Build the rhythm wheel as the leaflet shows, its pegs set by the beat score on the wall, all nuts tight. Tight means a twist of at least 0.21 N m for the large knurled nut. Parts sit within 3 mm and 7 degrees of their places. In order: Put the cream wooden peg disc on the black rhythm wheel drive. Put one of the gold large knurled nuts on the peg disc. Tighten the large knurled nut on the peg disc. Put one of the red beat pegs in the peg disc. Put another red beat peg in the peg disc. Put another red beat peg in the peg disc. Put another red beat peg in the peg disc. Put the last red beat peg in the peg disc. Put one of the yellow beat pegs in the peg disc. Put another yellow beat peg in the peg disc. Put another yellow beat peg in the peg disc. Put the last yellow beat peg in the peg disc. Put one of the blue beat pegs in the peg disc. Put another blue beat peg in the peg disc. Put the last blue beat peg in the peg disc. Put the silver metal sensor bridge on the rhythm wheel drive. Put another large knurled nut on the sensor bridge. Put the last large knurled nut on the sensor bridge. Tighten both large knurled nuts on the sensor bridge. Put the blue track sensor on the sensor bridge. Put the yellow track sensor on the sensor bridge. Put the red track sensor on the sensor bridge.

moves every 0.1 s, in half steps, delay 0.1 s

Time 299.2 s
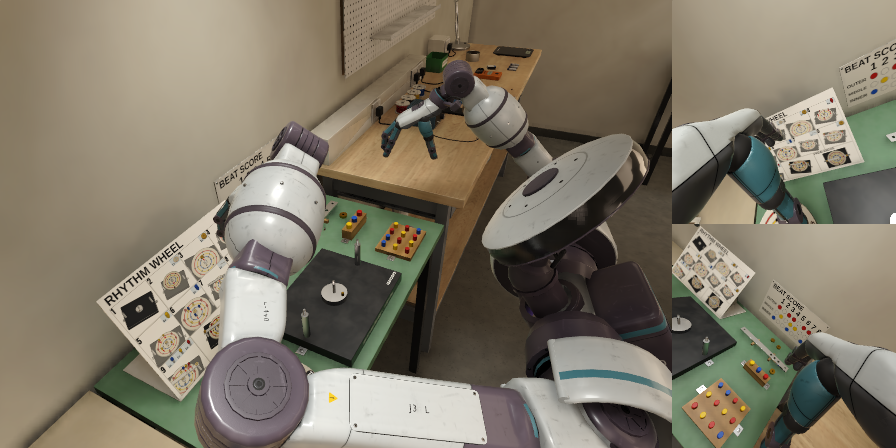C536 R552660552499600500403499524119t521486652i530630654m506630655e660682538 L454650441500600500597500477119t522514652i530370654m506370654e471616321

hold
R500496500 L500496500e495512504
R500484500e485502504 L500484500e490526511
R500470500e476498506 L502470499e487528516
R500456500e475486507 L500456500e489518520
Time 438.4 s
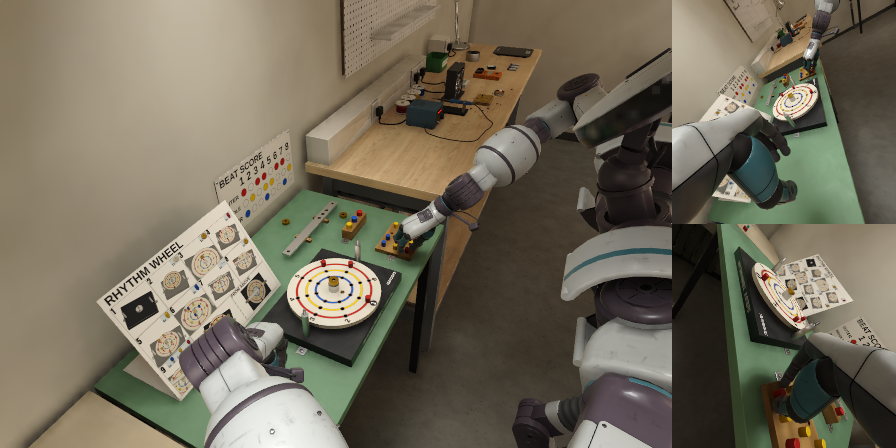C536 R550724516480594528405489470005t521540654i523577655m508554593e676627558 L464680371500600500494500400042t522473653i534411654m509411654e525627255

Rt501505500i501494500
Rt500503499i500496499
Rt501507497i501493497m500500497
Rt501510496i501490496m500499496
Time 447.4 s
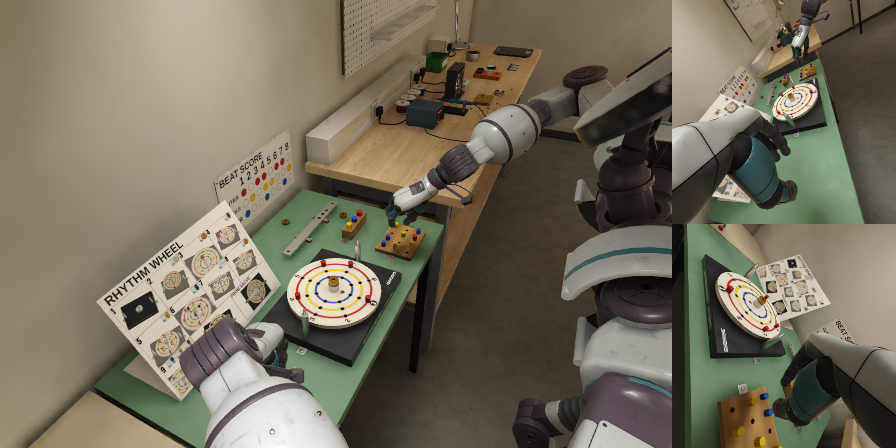C536 R545702522481594530404488476011t521536654i523580655m509554593e677620558 L464680371500600500494500400042t522473653i534411654m509411654e525627255

R564564553
R547570539
R529570522500502500500
R511562510
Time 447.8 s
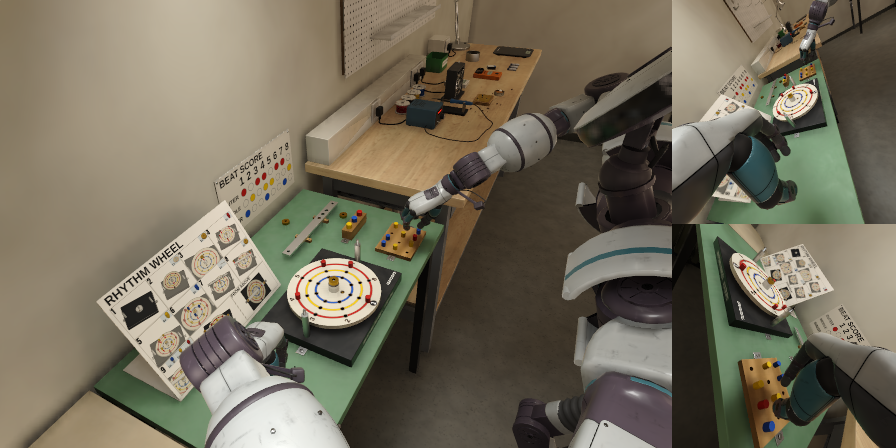C536 R557715531482594530403489477011t521535654i523580655m509554593e692624554 L464680371500600500494500400042t522473653i534411654m509411654e525627255

R502546504
R500528500
R500514500
hold
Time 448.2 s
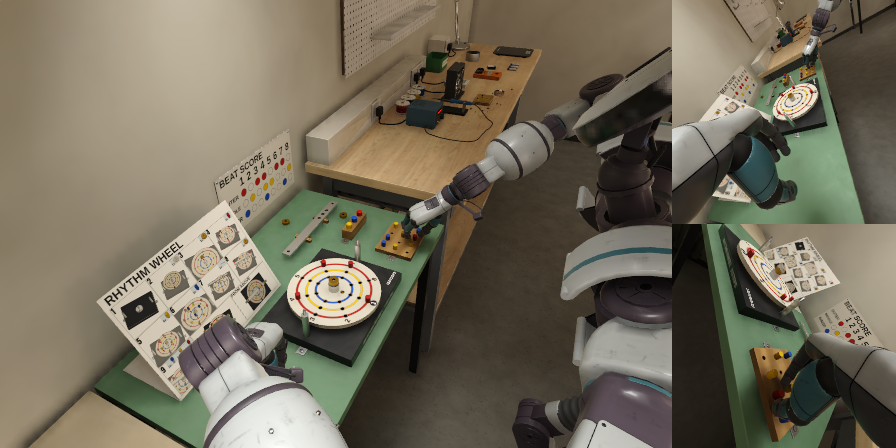C536 R558723532483594530403489478011t521536654i523580655m509554593e691626554 L464680371500600500494500400042t522473653i534411654m509411654e525627255

hold
hold
Rt501500500
hold
Rt502500499
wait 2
Rt501504500i501497500
Rt501503501i501495500
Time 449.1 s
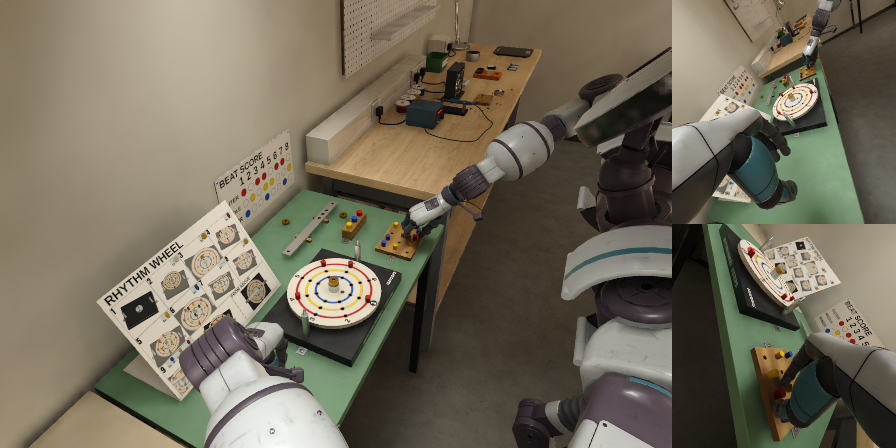C536 R558724532483594530403489478011t521535653i523580655m509554593e690626554 L464680371500600500494500400042t522473653i534411654m509411654e525627255

hold
Rt500504500i500495500
Rt500505500i500495500
Rt500506500i500495500
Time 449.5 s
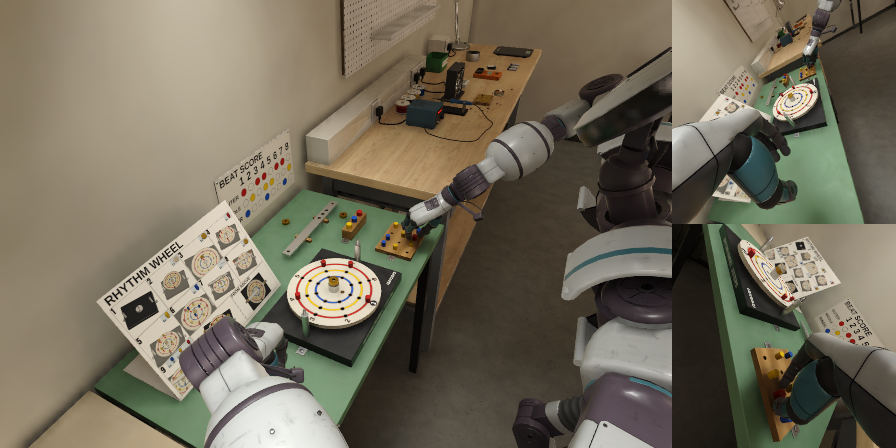C536 R558724532483594530403489478006t521538653i524575655m509554593e690626554 L464680371500600500494500400042t522473653i534411654m509411654e525627255

Rt501505500i501495500
Rt501503499i500497499
Rt501506498i501494498m500500497
Rt502509497i502491497m500499496
R500498500t501506498i501494498
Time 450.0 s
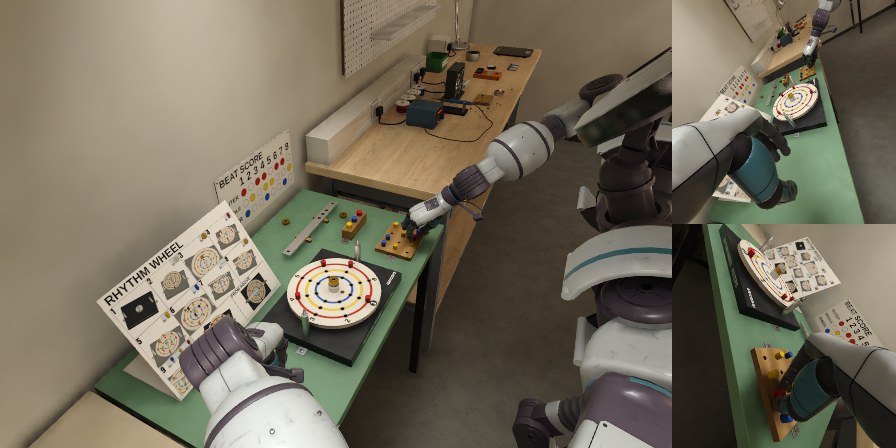C536 R558724532483594530403489478001t521541653i524572655m509554592e690626554 L464680371500600500494500400042t522473653i534411654m509411654e525627255

R500492500t501503499i500497499m500500496
R500480500m500500496
R500468500
R492454492m500501497
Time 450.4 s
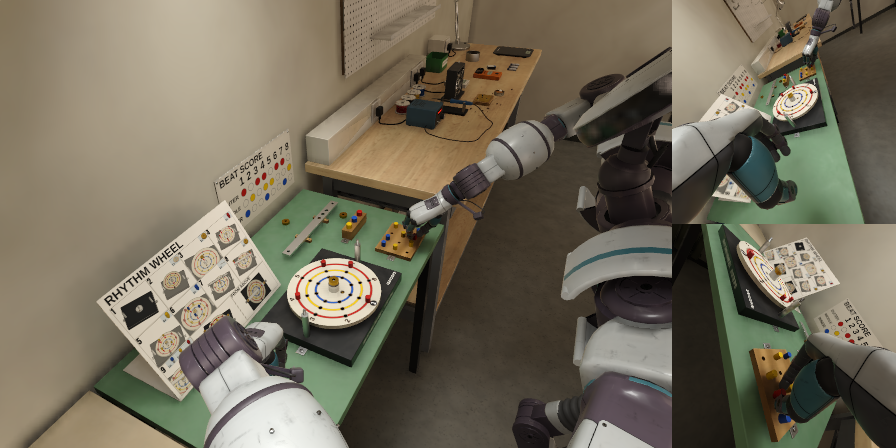C536 R558722532482594530403489478001t521541653i524572655m509554587e691626554 L464680371500600500494500400042t522473653i534411654m509411654e525627255

R481442480500502500500
R464436461500504500500
R449442443500506500500
R438450431500508500500t501504499i501496499
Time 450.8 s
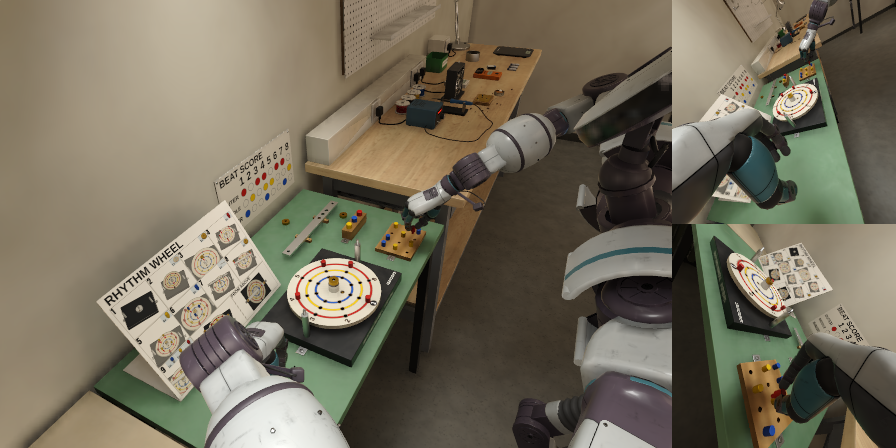C536 R554711528483594530403489480002t521541653i524572655m509555584e690624554 L464680371500600500494500400042t522473653i534411654m509411654e525627255

R430460423502510499500e383486531
R428468420502510499500t501505499i501495499m500500499e366482527
R426472419502510499500t501506498i501494498m500500498
R425478417500510500500t501507498i501493498m500500497
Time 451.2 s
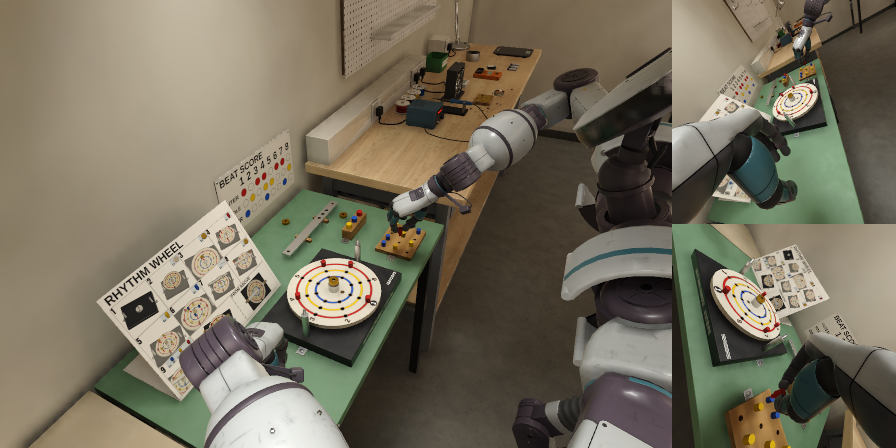C536 R541702513485594532402489486002t521541653i524572655m509555584e668622560 L464680371500600500494500400042t522473653i534411654m509411654e525627255

R425482417500510500500t501508498i501493497m500500497e348492500
R425486417500510500500t501509498i501492497m500501497e348494491
R425488417501510502500e348494481
R426494414501510502500t501507498i501494498e350502471
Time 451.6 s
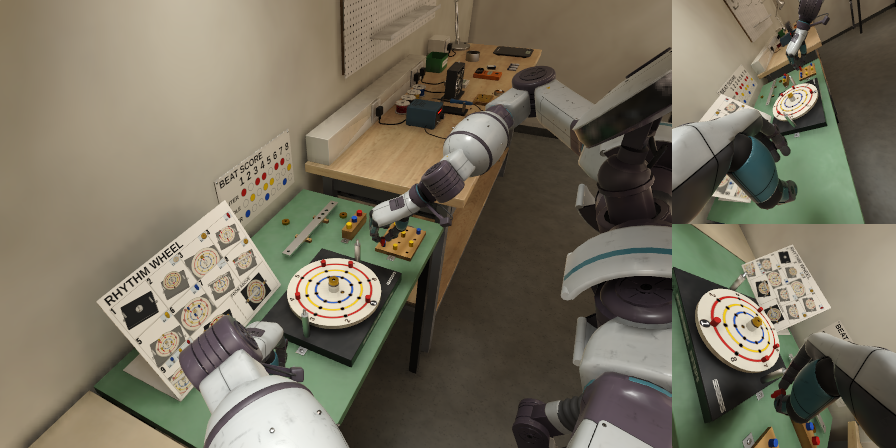C536 R525698496488594532401489493001t521542653i525571655m509555580e637620560 L464680371500600500494500400042t522473653i534411654m509411654e525627255

R424494415503510501500t501506498m500500499e350502460
R424498415502508499500t501505499i501495499e358504454
R425502417500508500500t501503499i500497499m500500501e364508443
R425504417501510502500t501504499i500496499m500499502e374512441
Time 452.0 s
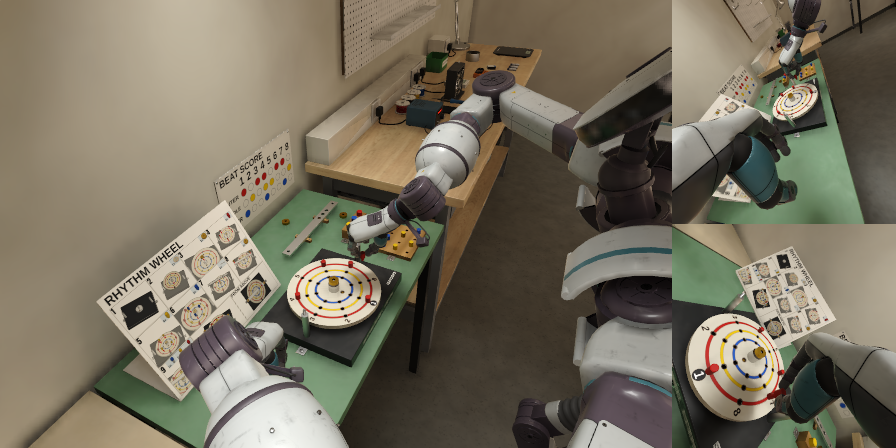C536 R510697479490594533401489500002t521542653i525572655m509556579e607620553 L464680371500600500494500400042t522473653i534411654m509411654e525627255

R425506417501510502500t501503499i500497499m500499503e376512429
R427510416501510502500t501505499i501496499e386516427
R427514416501508502500i501495499e396520425
R432522423501508502500t501507498i501494498m500501499e407524425
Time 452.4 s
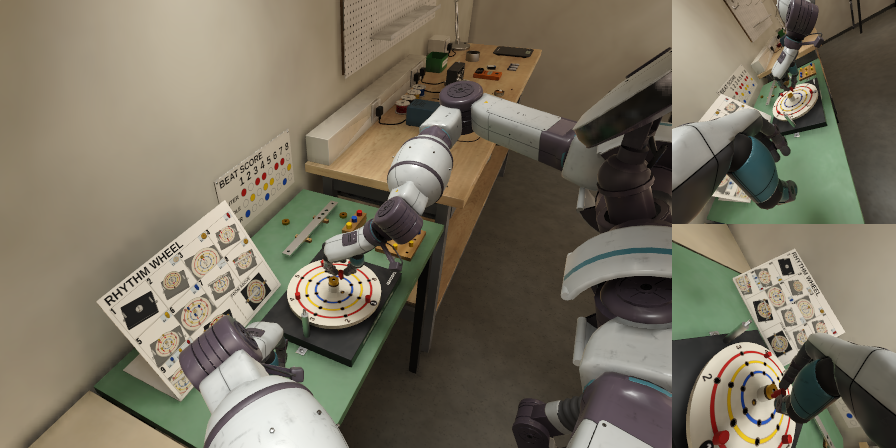C536 R495699462492594534401489507002t521541653i524572655m509555581e581623539 L464680371500600500494500400042t522473653i534411654m509411654e525627255

R438528431500506500500i501492498m500501498e422524429
R450532445500504500500t501508498i501492497e440524441
R464532461501502502500i501492497m500500498
R482532479
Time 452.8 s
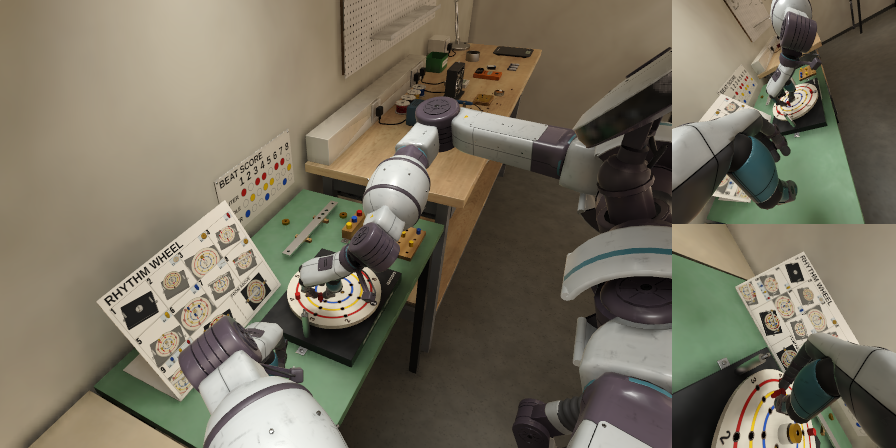C536 R482704448495594534401490512002t521542653i524572655m509556580e565627525 L464680371500600500494500400042t522473653i534411654m509411654e525627255

R492522492i501493498
R500516500t501505499i501496499
Rt500503499i500498499m500500502
Ri500497499m500500503
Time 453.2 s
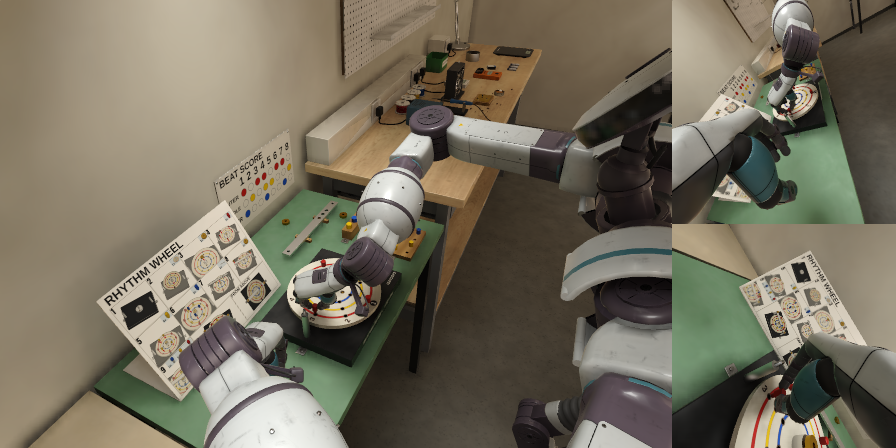C536 R479709445494594535401489513002t521542653i524572655m509555579e562631521 L464680371500600500494500400042t522473653i534411654m509411654e525627255

Rm500499504
hold
hold
R499500498
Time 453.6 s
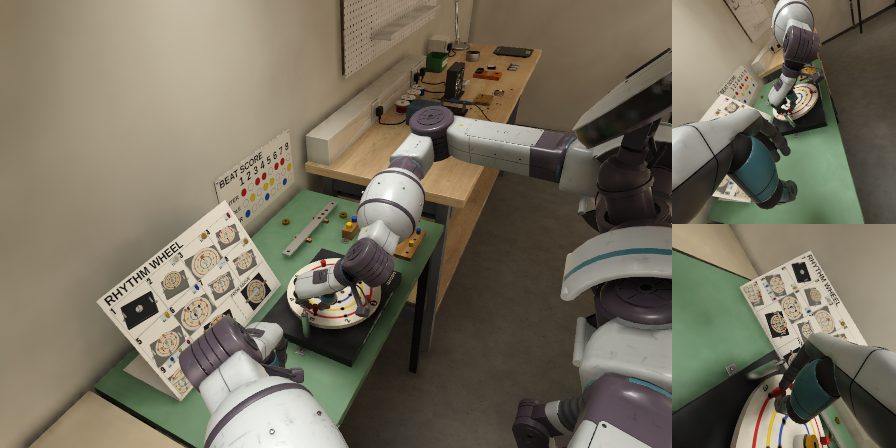C536 R479709445494594535401489512002t521541653i524572655m509554583e562632522 L464680371500600500494500400042t522473653i534411654m509411654e525627255

R499502498
hold
R500504500
R500504500
R500506500
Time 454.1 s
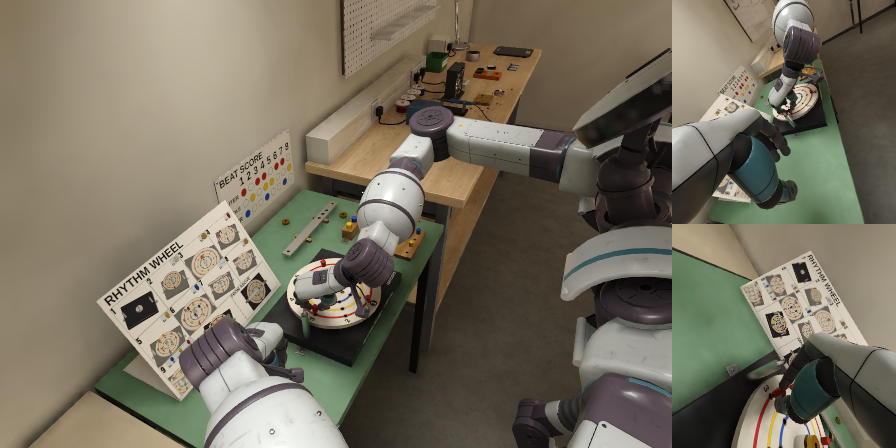C536 R479710445494594535401489512002t521541653i524572655m509554583e562632521 L464680371500600500494500400042t522473653i534411654m509411654e525627255

R500506500
R499508498
R499508498
R500510500
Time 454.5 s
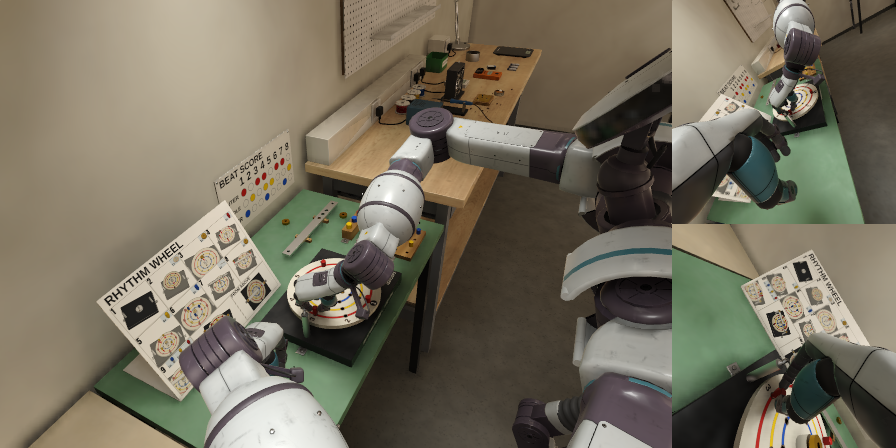C536 R479711445494594535401489512002t521541653i524572655m509554583e562633521 L464680371500600500494500400042t522473653i534411654m509411654e525627255

R500508500
R500508500
hold
R498504501
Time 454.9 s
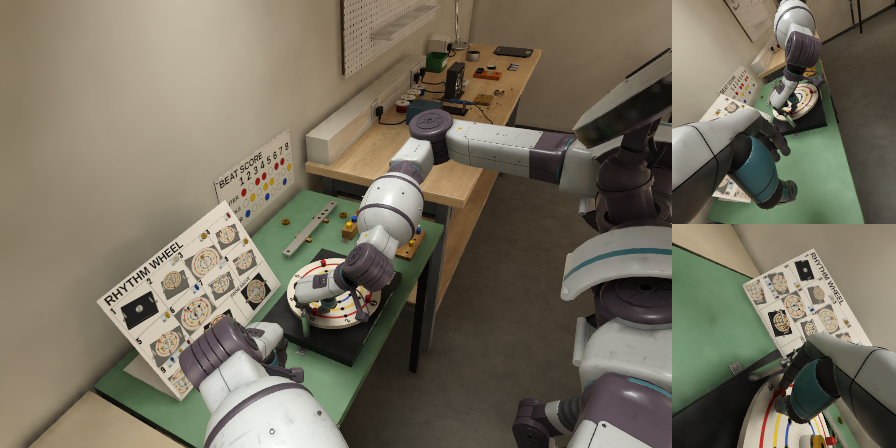C536 R479713445494594535401489512002t521541653i524572655m509554583e562634521 L464680371500600500494500400042t522473653i534411654m509411654e525627255

hold
hold
hold
Rt500502500i500498500
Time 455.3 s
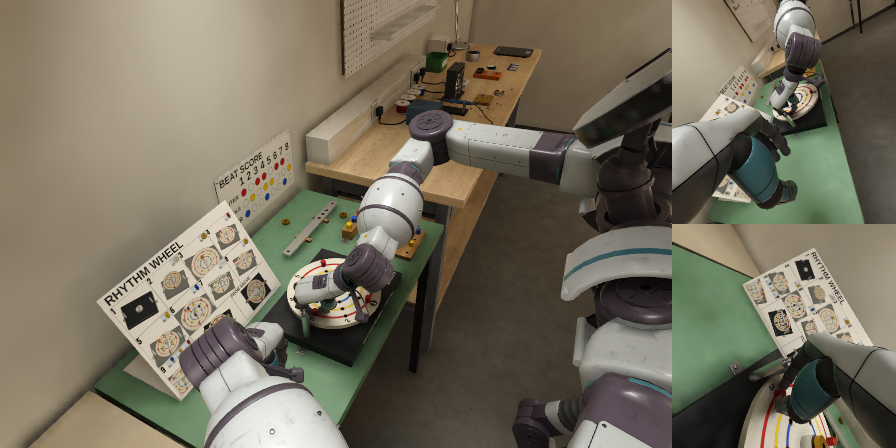C536 R479713445494594535401489512002t521541653i524572654m509554583e562634521 L464680371500600500494500400042t522473653i534411654m509411654e525627255

R500500500t500501500i500499500
Rt500499500i500501500
hold
Rt500498500i500501500
Ri500502500
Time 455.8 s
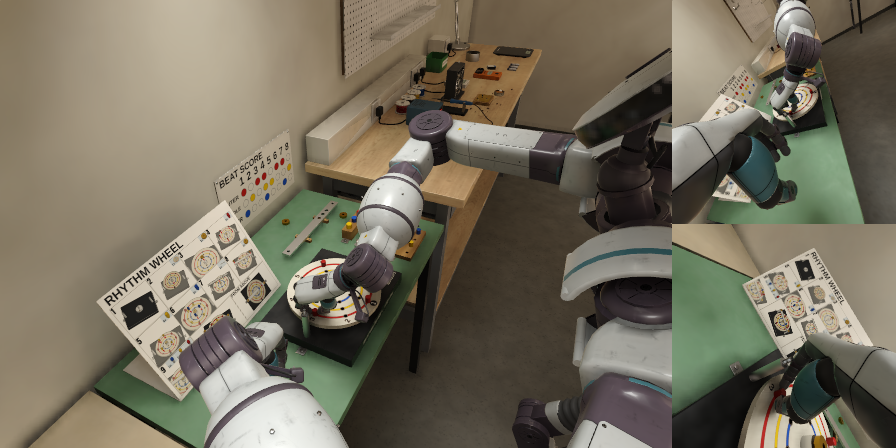C536 R479713445494594535401489512003t520540653i524574655m509554583e562634521 L464680371500600500494500400042t522473653i534411654m509411654e525627255

Rt500495500i499504500
Rt500495500
Rt501495500
Rt501496500
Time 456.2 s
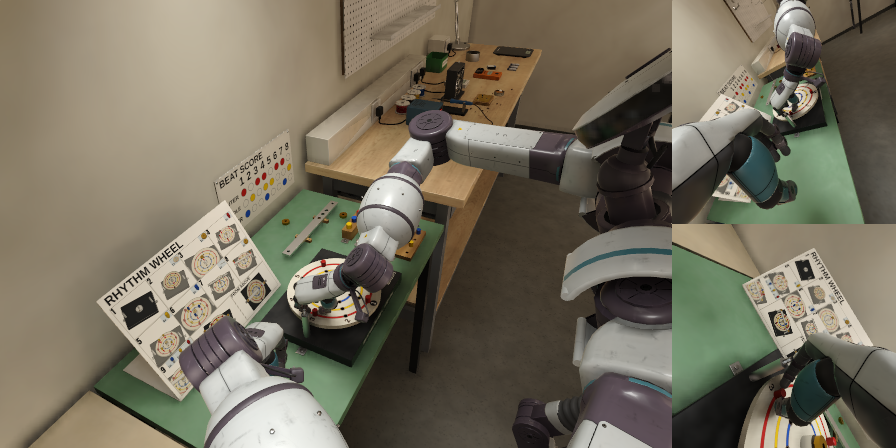C536 R479713445494594535401489512008t520537653i524577655m509555583e562634521 L464680371500600500494500400042t522473653i534411654m509411654e525627255

R500498500
R500496500
R500488500t501500500e501488502
R500480500t500502500i500502500m500500503e502484504
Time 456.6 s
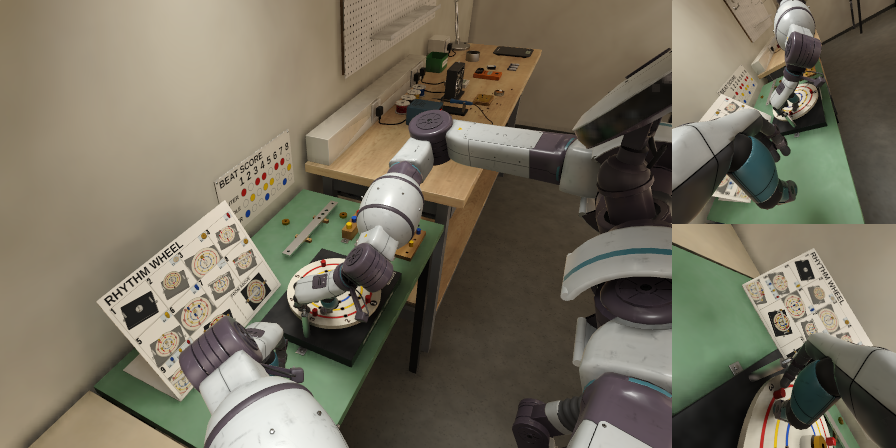C536 R479713445494594535401489512012t521534653i523578655m509555583e562634521 L464680371500600500494500400042t522473653i534411654m509411654e525627255

R503468503e503476507
R510458509i500502500e507470512
R519446524500498500500m500500503
R533448542500496500500t500500501
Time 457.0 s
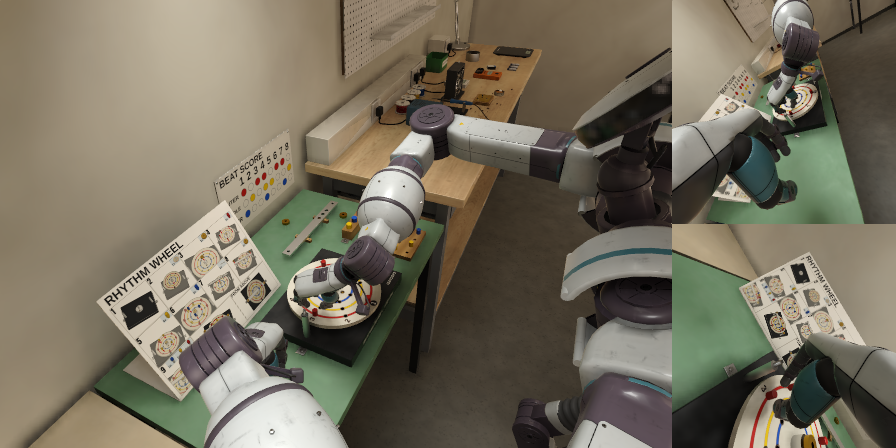C536 R480707445494594535401489512011t521535653i523579655m509554586e562630522 L464681371500600500494500400042t522473653i534411654m509411654e525627255

R548456562500496500500m500500503e564470564
R558464573499494498500m500500503e578470569
R563472582499492498500e593472573
R567482584499492498500m500500503e604478575
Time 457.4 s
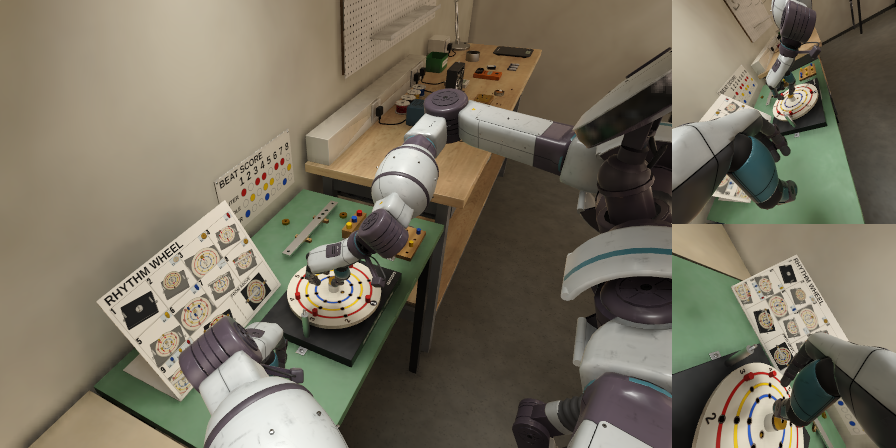C536 R488697456492594534401489509011t521535654i523580655m509554589e574623534 L464680371500600500494500400042t522473653i534411654m509411654e525627255

R569488584499492498500m500500503e611484572
R569494584499492498500e615490564
R567498584500494500500e619492560
R568502586500494500500e625496553
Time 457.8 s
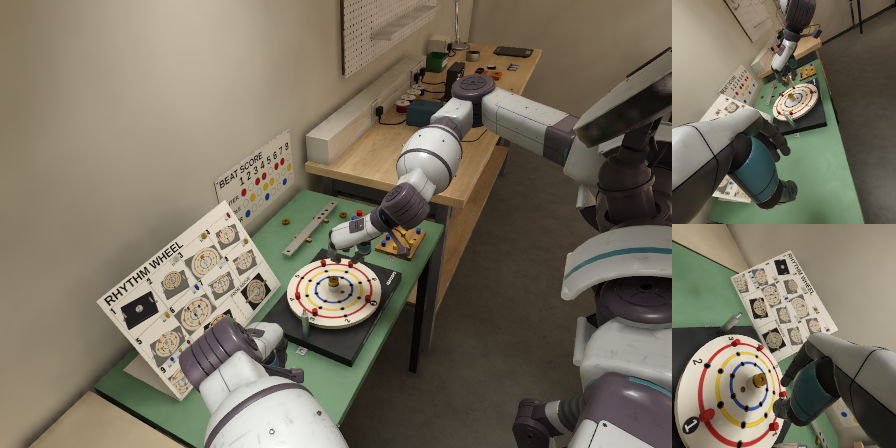C536 R502694473490594534401489503011t521535654i523580655m509554593e597620548 L464680371500600500494500400042t522473653i534411654m509411654e525627255

R568506586499492498500e631496546
R567510584499492498500e634502538
R566516583499492498500e635506531
R568524582499492498500e633508521
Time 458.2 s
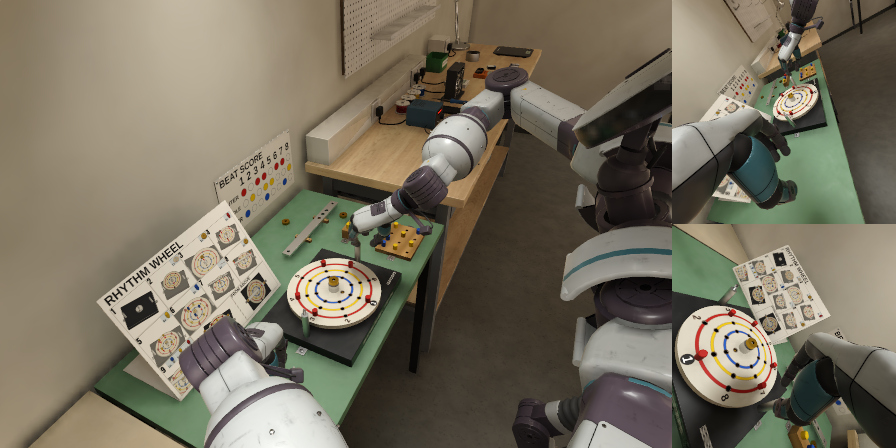C536 R516695491488594533401489497011t521535654i523580655m509554593e623619558 L464680371500600500494500400042t522473653i534411654m509411654e525627255

R566530583500492500500e634512514
R563534582500492500500e629512506
R561546576499492498500e617516500
R556556570500494500500e602520495
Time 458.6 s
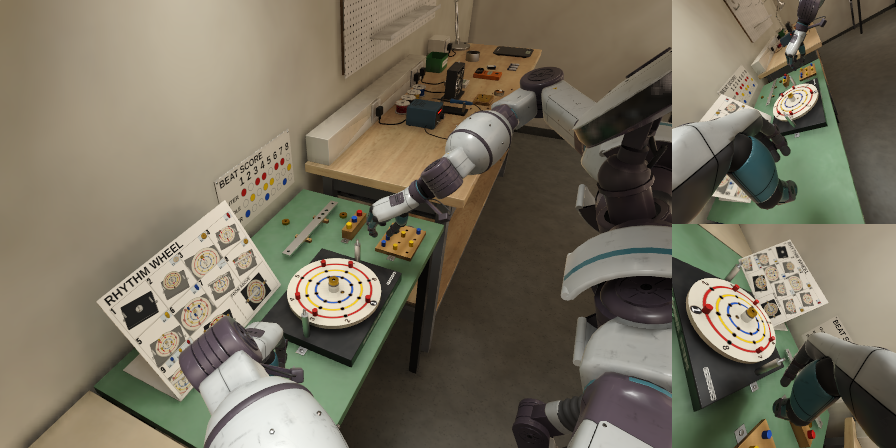C536 R530701507487594533401489491011t521535654i523580655m509554593e650621561 L464680371500600500494500400042t522473653i534411654m509411654e525627255

R545564559498494501500e579522492
R533572542e547522493
R519568524500498500500e518520497
R508560509e498516501
